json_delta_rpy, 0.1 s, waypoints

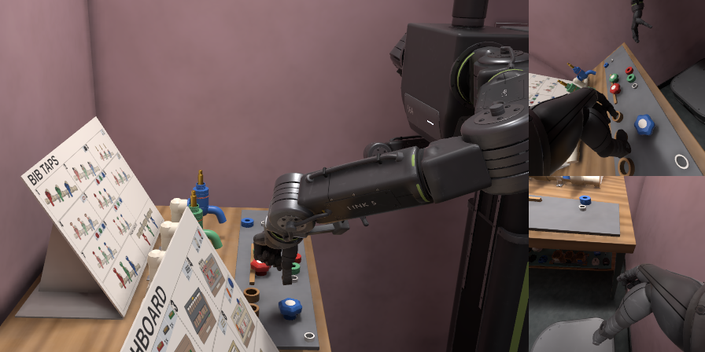R 207 -197 -24, -3 54 -84, 84 -44 -31, 81, tips 13 -10 103, 18 89 104, 3 90 105, -11 90 102, -24 88 86. L 446 267 94, 0 0 -100, -12 99 0, 16, tips 14 -19 90, 14 -58 91, 5 -37 62, -8 -34 55, -17 -33 49. Camera 573 1100 570, -10 -94 -33, -99 10 3

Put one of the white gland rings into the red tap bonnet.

{"right": {"position": {"x": 0.1, "y": 0.1, "z": -0.1}, "rotation": {"roll": 0.0, "pitch": 0.0, "yaw": 0.1}}, "left": {"position": {"x": -38.3, "y": 57.0, "z": -48.6}, "rotation": {"roll": -0.1, "pitch": 0.0, "yaw": -5.0}, "grip": 0.21, "thumb": {"thumb_x": 0.1, "thumb_y": 0.7, "thumb_z": 0.2}, "index": {"index_x": -0.1, "index_y": -2.2, "index_z": 0.1}, "middle": {"middle_x": 0.0, "middle_y": -0.1, "middle_z": 1.5}, "ring": {"ring_x": 0.2, "ring_y": 0.0, "ring_z": 0.2}, "little": {"little_x": -0.2, "little_y": -0.1, "little_z": 0.2}}}
